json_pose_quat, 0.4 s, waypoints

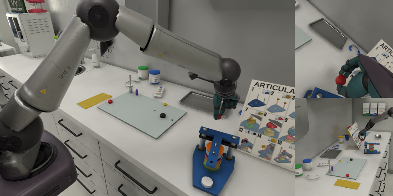R 603 -334 172, 0 0 -100, 100 6 0, 22, tips 15 28 124, 24 65 125, 6 65 125, -10 43 57, -22 41 52. Base. Camera -4 -484 549, 68 56 -48, 63 -77 -1
{"arm": {"position": [0.603, -0.334, 0.172], "rotation": [0.003, -0.686, -0.728, 0.000], "gripper": 0.022, "thumb": [0.015, 0.028, 0.124], "index": [0.024, 0.065, 0.125], "middle": [0.006, 0.065, 0.125], "ring": [-0.010, 0.043, 0.057], "little": [-0.022, 0.041, 0.052]}, "base": [0.000, 0.000, 0.000]}

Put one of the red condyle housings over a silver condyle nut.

{"arm": {"position": [0.573, -0.418, 0.165], "rotation": [0.003, -0.726, -0.688, 0.000], "gripper": 0.007, "thumb": [0.015, 0.035, 0.122], "index": [0.023, 0.061, 0.124], "middle": [0.006, 0.063, 0.124], "little": [-0.021, 0.041, 0.053]}}
